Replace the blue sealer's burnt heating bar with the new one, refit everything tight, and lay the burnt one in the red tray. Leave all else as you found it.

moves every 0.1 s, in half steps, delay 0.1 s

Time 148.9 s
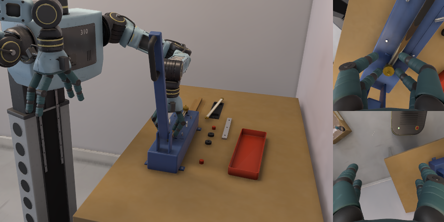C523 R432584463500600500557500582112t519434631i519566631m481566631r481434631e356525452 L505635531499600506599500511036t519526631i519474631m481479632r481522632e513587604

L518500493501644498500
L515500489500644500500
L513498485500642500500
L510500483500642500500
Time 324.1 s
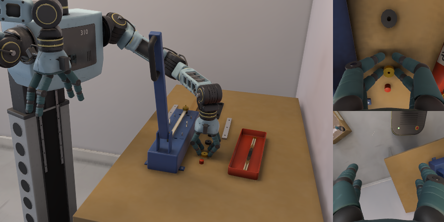C523 R432584463500600500557500582112t519434631i519566631m481566631r481434631e356526452 L539656537501600507597501475009t519512630i519487629m481483631r481519631e508597603

hold
Li500502499
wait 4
L499498502
L499488502
L499474502
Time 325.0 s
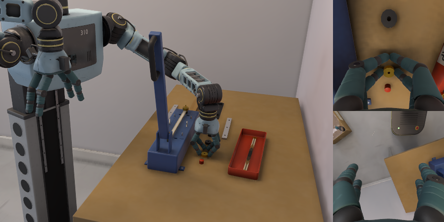C523 R432584463500600500557500582112t519434631i519566631m481566631r481434631e356526452 L539656537501600507597501475000t519509628i519494627m481483631r481519631e508597603

L499446502
L497420500500498500500
L490398500500490500500
L480388500500476500500
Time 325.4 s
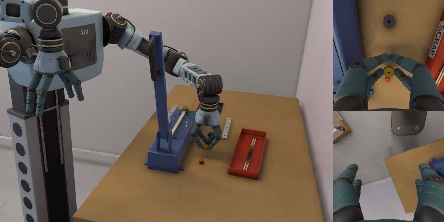C523 R432584463500600500557500582112t519434631i519566631m481566631r481434631e356526452 L539646537501600507597500476000t519509628i519494627m481483631r481519631e509595604

L458394496500448500500e522454504
L433406493500420500500e525440506
L409430488502396501500e525434506
L393452484500384503500e520442500
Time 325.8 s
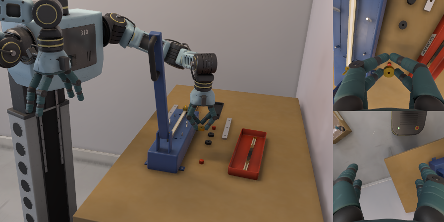C523 R432584463500600500557500582112t519434631i519566631m481566631r481434631e356526452 L531629536500600506600499509000t519509628i519494627m481483631r481519631e512587606

L384476479500378503500e511466491
L382492475500380503500e503492482
L393508476500392503500e495516479
L414520479500410503500
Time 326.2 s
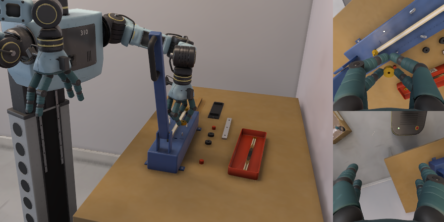C523 R432584463500600500557500582112t519434631i519566631m481566631r481434631e356526452 L511624531497600505569499572000t519509628i519494627m481483631r481519631e515580605

L442524487500438503500
L468524494499466502500
L487516498499486502500
hold
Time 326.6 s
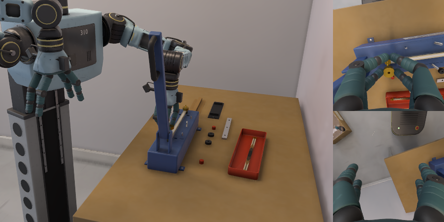C523 R432584462500600500557500583112t519434631i519566631m481566631r481434631e356526452 L502628529494600504540499592000t519509628i519494627m481483631r481519631e514584602

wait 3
L498498503
L496500502
L496502502
L497506500
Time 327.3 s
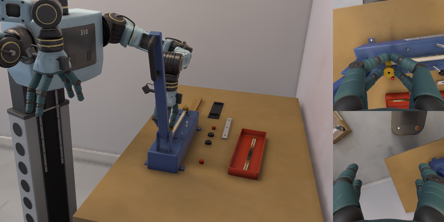C523 R432584463500600500557500582112t519434631i519566631m481566631r481434631e356526452 L501629529494600503539499592000t519509628i519494627m481483631r481519631e513585602

L499510502
L499510502
L499510502
L499510502
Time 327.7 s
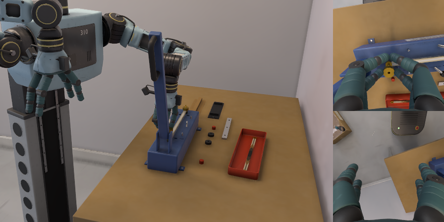C523 R432584463500600500557500582112t519434631i519566631m481566631r481434631e356526452 L501630529494600503539499592000t519509628i519494627m481483631r481519631e513585602

L499510502
L499510502
L499510502
L498510503
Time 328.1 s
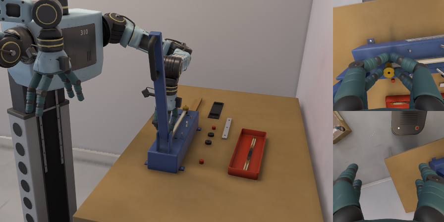C523 R432584463500600500557500582112t519434631i519566631m481566631r481434631e356526452 L501632528494600503539499592000t519509628i519494627m481483631r481519631e513586602

L498510503
L498510503
L499510502
L499508502
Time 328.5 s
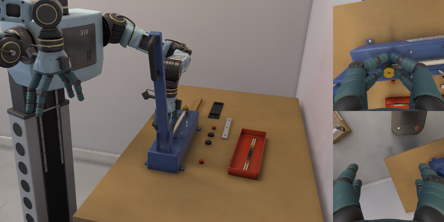C523 R432584463500600500557500582112t519434631i519566631m481566631r481434631e356526452 L501634529494600503539499592000t519509628i519494627m481483630r481519631e513587603

L499506502
hold
Lr500488496
hold
hold
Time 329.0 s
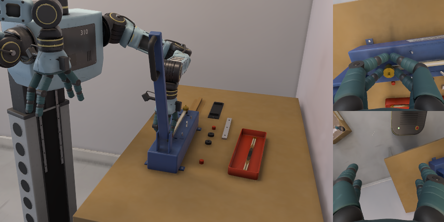C523 R432584463500600500557500582112t519434631i519566631m481566631r481434631e356526452 L501636528494600503539499592000t519509628i519494627m481483630r481519631e513587603

L503500510500548500500
L508500516499596502500
L514500518499630502500
L517500515500638500500
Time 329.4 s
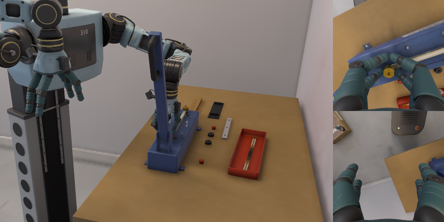C523 R432584463500600500557500582112t519434631i519566631m481566631r481434631e356526452 L502636530495600505568500574000t519509628i519494627m481483630r481519631e513586603

L519500511500640500500
L521500505501640498500
L522500501500642500500
L520500497500642500500
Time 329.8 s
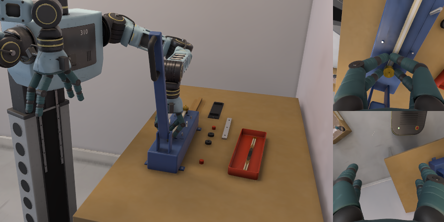C523 R432584463500600500557500582112t519434631i519566631m481566631r481434631e356526452 L506636531500600507600500498000t519509628i519494627m481483631r481519631e514583604

L518500493500642500500
L515500489498640499500
L513500485498640499500
L509500481498640499500
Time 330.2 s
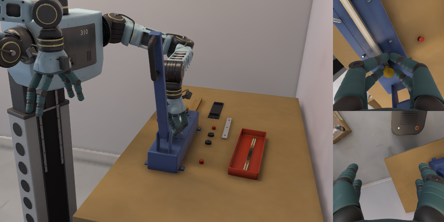C523 R432584463500600500557500582112t519434631i519566631m481566631r481434631e356526452 L509636530505600504564500423000t519509628i519494627m481483631r481518631e515580604

L504500481501642498500
L500500480501634498500e505482494
L498500486500594500500
L496500495498548499500
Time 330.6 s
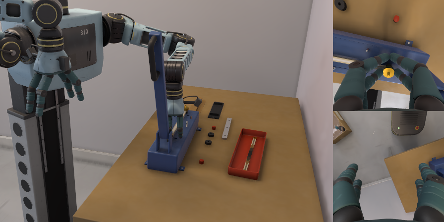C523 R432584463500600500557500582112t519434631i519566631m481566631r481434631e356526452 L510636526507600500486501401000t519509628i519494627m481483631r481518631e516577603

hold
hold
hold
L499496502r500489496
L499492502t500504501i500496501m500507497r500493497
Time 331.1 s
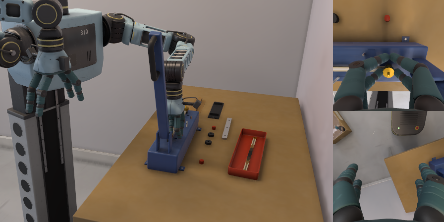C523 R432584463500600500557500582112t519434631i519566631m481566631r481434631e356526452 L510636526507600498474500403000t519509628i519494627m481483631r481518631e516576603

Lt500511502i500487503m500499499r500501499
L498494503500492500500t500515503i500482504m500493501r500507501
L499494509500452500500t500513502i500485503m500492501r500507501
L498496516500408500500t500507501r500506501
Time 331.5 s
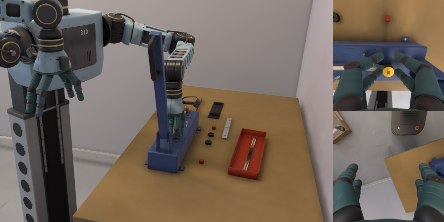C523 R432584463500600500557500582112t519434631i519566631m481566631r481434631e356526452 L510635526507600498477500403024t519521631i519481630m481479631r481522631e516576603

L497500520500374500500m500497500r500503500
L495500521500362500500i500498500
L490500520500360500500
L486500519500360500500
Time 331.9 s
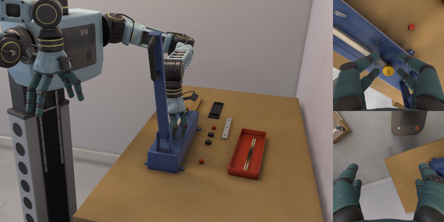C523 R432584463500600500557500582112t519434631i519566631m481566631r481434631e356526452 L510635529506600503548500412034t519525631i519475631m481474631r481526631e516578603

L484500515500360500500
L480500510500360500500e497512498
L478500506500360500500
L479498502500358500500
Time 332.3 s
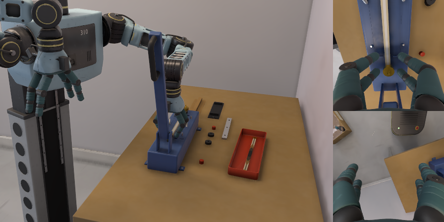C523 R432584463500600500557500582112t519434631i519566631m481566631r481434631e356526452 L507635531502600507598500479034t519525631i519475631m481474631r481526631e515581604

L480498497499358502500
L479500495499360502500
L481502489499360502500
L484504488500368500500
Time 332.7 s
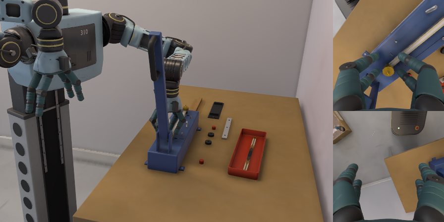C523 R432584463500600500557500582112t519434631i519566631m481566631r481434631e356526452 L503635531496600505580500560034t519525631i519475631m481474631r481526631e514584604

L490504490500406500500
L495502496500452500500
hold
hold
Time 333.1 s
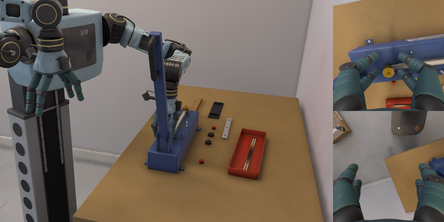C523 R432584463500600500557500582112t519434631i519566631m481566631r481434631e356526452 L501635529494600503540500592034t519525631i519475631m481474631r481526631e513587603

hold
Lm500507500r500492500
Lm500511500r500489500
Lm500510500r500489500
hold
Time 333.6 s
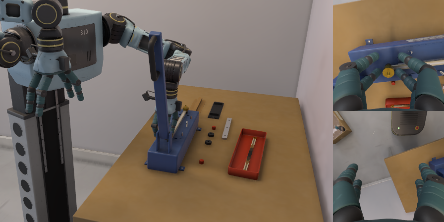C523 R432584463500600500557500582112t519434631i519566631m481566631r481434631e356526452 L501635529494600503540500592034t519525631i519475631m481479631r481520631e513587603

Lm500510499r500490499
Lm500514497r500486497
Lm500515496r500485496
Lm500518494r500482494
Lm500518493r500482493
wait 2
L504500508500546500500
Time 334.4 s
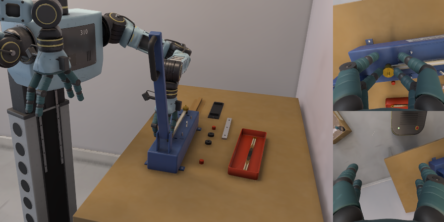C523 R432584463500600500557500582112t519434631i519566631m481566631r481434631e356526452 L501635529494600503540500592034t519525631i519475631m481482633r481518633e513587603

L509500514500594500500
L514500515500630500500
L518500513500638500500
L519500509500640500500
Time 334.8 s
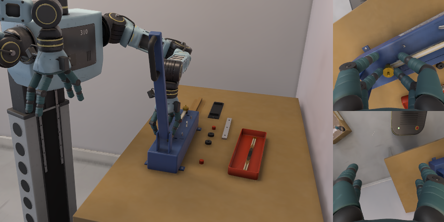C523 R432584463500600500557500582112t519434631i519566631m481566631r481434631e356526452 L503635531496600505575500566034t519525631i519475631m481482633r481518633e513585604

L521500505500642500500
L520500500500642500500
L519498494500642500500
L517500490501640498500
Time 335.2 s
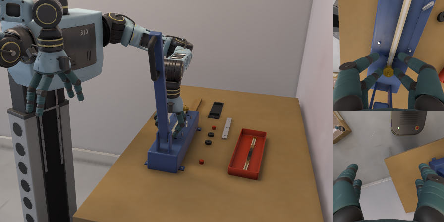C523 R432584463500600500557500583112t519434631i519566631m481566631r481434631e356526452 L507635532501600507599500487034t519525631i519475631m481482633r481518633e514582604

L514500488501640498500
L511500485498640499500e506476495
L507498483500642500500
L501498481500642500500
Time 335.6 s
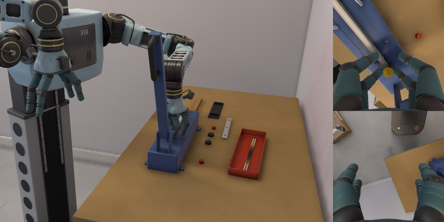C523 R432584463500600500557500583112t519434631i519566631m481566631r481434631e356526452 L510635530506600504555500417034t519525631i519475631m481482633r481518633e515579603

L499500482500634500500
L497500488498594499500
L496498495498548499500
hold
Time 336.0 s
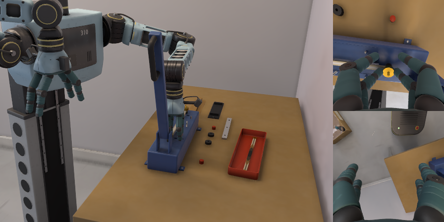C523 R432584462500600500557500582112t519434631i519566631m481566631r481434631e356526452 L511635526507600499481501402034t519525631i519475631m481482633r481518633e516576602

hold
hold
Lm500503499r500497499
L498494503500492500500m500501500r500499500
L499494509500452500500t500501500i500499500m500499500r500501500
